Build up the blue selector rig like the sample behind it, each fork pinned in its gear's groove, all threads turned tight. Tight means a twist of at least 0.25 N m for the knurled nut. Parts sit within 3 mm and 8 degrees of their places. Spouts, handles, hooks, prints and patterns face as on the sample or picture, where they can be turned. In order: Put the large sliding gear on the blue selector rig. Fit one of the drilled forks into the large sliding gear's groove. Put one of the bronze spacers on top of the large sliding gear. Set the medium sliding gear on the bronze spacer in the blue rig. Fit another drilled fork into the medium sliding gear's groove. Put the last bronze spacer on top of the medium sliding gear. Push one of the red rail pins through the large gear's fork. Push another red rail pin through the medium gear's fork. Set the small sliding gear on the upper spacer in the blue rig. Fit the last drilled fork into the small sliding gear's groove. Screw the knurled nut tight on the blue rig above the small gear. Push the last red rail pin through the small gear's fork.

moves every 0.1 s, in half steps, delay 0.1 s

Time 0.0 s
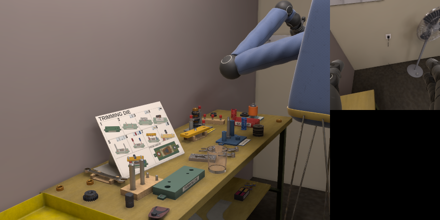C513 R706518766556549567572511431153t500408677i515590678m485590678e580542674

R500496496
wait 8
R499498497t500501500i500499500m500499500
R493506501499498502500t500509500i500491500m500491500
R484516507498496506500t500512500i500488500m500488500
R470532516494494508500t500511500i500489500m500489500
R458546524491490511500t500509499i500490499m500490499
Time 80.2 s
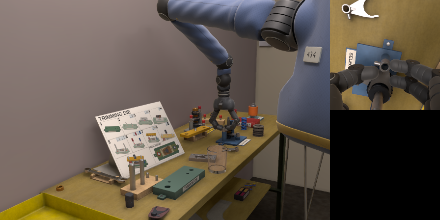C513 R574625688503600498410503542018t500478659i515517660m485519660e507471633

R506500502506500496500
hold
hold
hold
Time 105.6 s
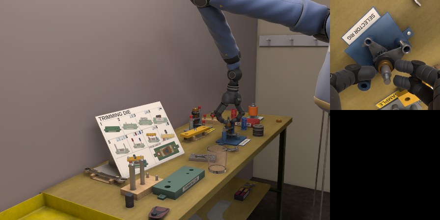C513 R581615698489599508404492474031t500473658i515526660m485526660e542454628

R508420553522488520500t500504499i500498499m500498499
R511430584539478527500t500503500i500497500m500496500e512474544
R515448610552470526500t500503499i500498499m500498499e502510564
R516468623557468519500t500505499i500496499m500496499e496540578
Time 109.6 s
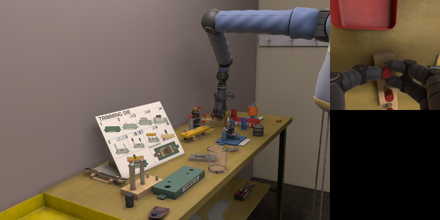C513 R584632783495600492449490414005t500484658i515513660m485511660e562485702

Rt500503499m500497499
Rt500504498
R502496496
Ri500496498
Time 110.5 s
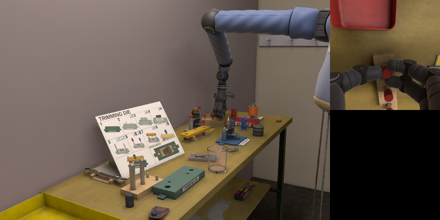C513 R584631783495600492449490414005t500484658i515512660m485510660e562484702

R502452490502500501500
R504440474509500504500t500504498i500495498
R508432456518500508500m500497498
R508434434531498515500t500505498m500496498
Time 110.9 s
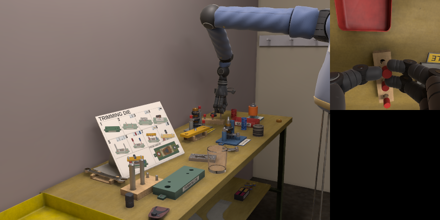C513 R584621780492600497449493414005t500485658i515512660m485510660e557475692

R510442418540498519500
R514452408545496521500
R514462404549494522500
R516470398545494521500
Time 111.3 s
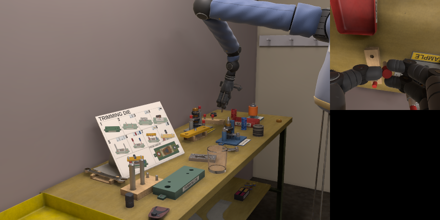C513 R586610763478594526451513414004t500485658i515512660m485510659e546467667

R516472392537492520500
R515474381526490515500
R514478376514490508500e486494434
R513482373494488498500e499466456
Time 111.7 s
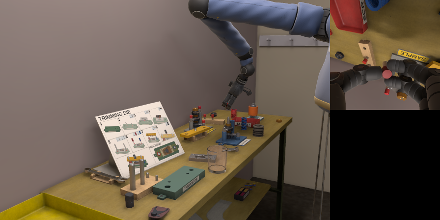C513 R588604740465581546454528416004t500485658i515512660m485510659e541467649

R512488377477486486500e508442469
R511498383463486478500e512432470
R509504389453488472500
R507516399451488467500
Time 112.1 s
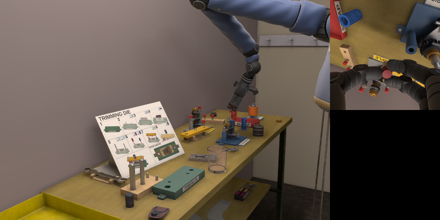C513 R591603714471591529464518408004t500485658i515512660m485510659e543455641

R504528406454488466500
R504540422460492471500
R502548438469494476500
R503550460479496483500e489540506
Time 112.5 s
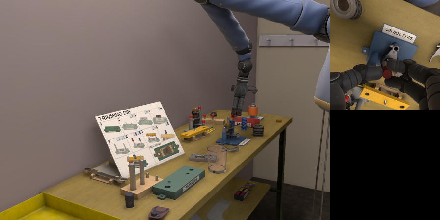C513 R592610695490600499472496404004t500485658i515512660m485510659e541457634

R503546477489498491500
R502530490495500496500
R502516496
R503506497
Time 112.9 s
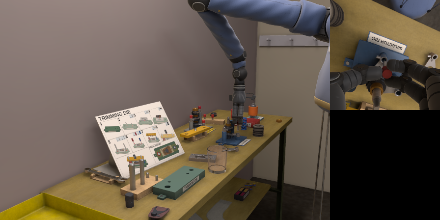C513 R592619691497600492473491404004t500485658i515512660m485510659e540463635

R503500497
hold
hold
R503502499
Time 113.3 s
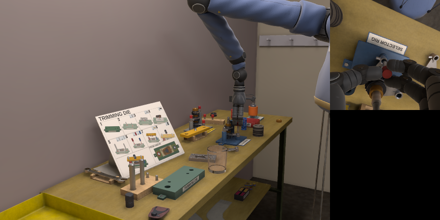C513 R592620690497600492473491404004t500485658i515512660m485510659e540464635

R503506499501500498500
R503508499
R503508499
R503510499
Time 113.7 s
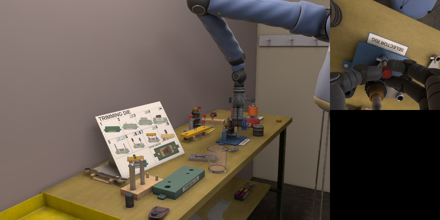C513 R592622690498600492473492404004t500485658i515512660m485510659e539466635

R501510498
R501510498
R502510496
R502510496
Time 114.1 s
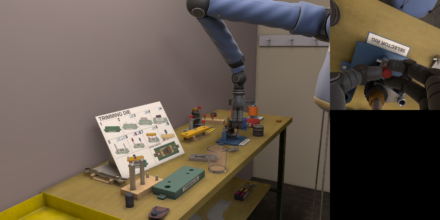C513 R592625690498600492473492404004t500485658i515512660m485510659e539469635

R502510496
R503512497
R503514499
R503514499
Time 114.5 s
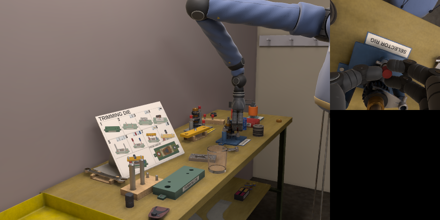C513 R592629690498600492472492404004t500485658i515512660m485510659e538472636

R501512498
R501506498
hold
hold
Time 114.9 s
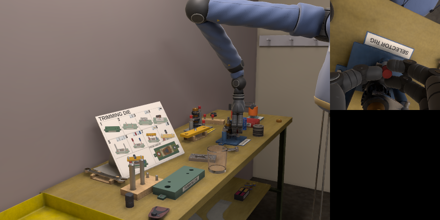C513 R592631690498600492473492404004t500485658i515512660m485510659e538474636

hold
Rt500503498i500498498m500499499
Rt500498499i500503499m500505500
Rt500496500i500506500m500508501
Rt500495501i500506501m500508501
Rt500496501i500505501m500507501
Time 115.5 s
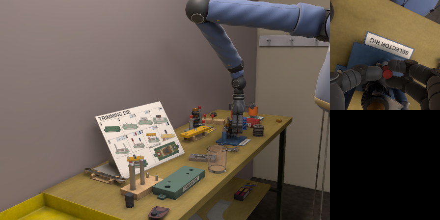C513 R592631690498600492473492404011t500482658i515516660m485515660e538474636

Ri500502500m500503500
Rm500501500
Rt500497500i500503500m500503500
R503492497
R503482497m500502500
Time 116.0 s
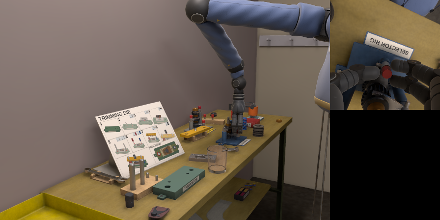C513 R592631690498600492473492404019t500478659i515520660m485520660e538474636

R503462499
R501444503502500501500
R500428511507500505500e514436493
R497418523513500512500t500499500i500501500m500501500
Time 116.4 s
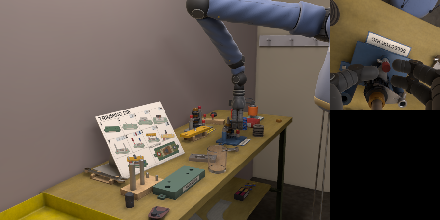C513 R592622691497600493473492404022t500477659i515522660m485521660e540464634

R496420542524498521500
R494430562534496527500
R490448576542496530500
R488460588547496532500
